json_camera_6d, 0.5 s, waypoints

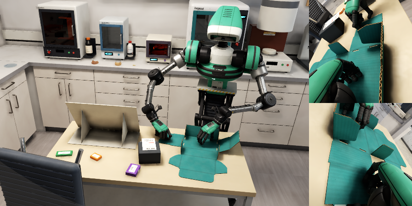R 55 232 1734, 3 91 41, 79 23 -57, 29, tips 16 16 107, 16 77 107, 6 44 74, -10 40 66, -22 39 59. L 321 234 1706, -3 90 44, 94 -12 31, 64, tips 15 -6 124, 21 -87 125, 4 -84 124, -13 -88 121, -27 -89 109. Base. Camera 1818, 3 -89 -45
{"right": {"position": [0.055, 0.232, 1.734], "rotation": [0.614, -0.338, 0.713, 0.789, 0.233, -0.569], "gripper": 0.029, "thumb": [0.016, 0.016, 0.107], "index": [0.016, 0.077, 0.107], "middle": [0.006, 0.044, 0.074], "ring": [-0.010, 0.040, 0.066], "little": [-0.022, 0.039, 0.059]}, "left": {"position": [0.321, 0.234, 1.706], "rotation": [-0.328, -0.426, 0.843, 0.944, -0.121, 0.306], "gripper": 0.064, "thumb": [0.015, -0.006, 0.124], "index": [0.021, -0.087, 0.125], "middle": [0.004, -0.084, 0.124], "ring": [-0.013, -0.088, 0.121], "little": [-0.027, -0.089, 0.109]}, "base": [0.000, 0.000, 0.000]}

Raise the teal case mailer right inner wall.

{"right": {"position": [0.062, 0.211, 1.720], "rotation": [0.620, -0.343, 0.706, 0.784, 0.239, -0.573], "gripper": 0.026, "thumb": [0.018, 0.019, 0.105], "index": [0.016, 0.077, 0.107], "middle": [0.006, 0.043, 0.074], "ring": [-0.010, 0.041, 0.066], "little": [-0.021, 0.039, 0.059]}, "left": {"position": [0.325, 0.253, 1.717], "rotation": [-0.326, -0.431, 0.842, 0.945, -0.140, 0.294], "gripper": 0.063, "thumb": [0.015, -0.009, 0.125], "index": [0.021, -0.086, 0.125], "middle": [0.004, -0.087, 0.126], "ring": [-0.013, -0.088, 0.121], "little": [-0.027, -0.089, 0.109]}, "base": [0.000, 0.000, 0.001]}
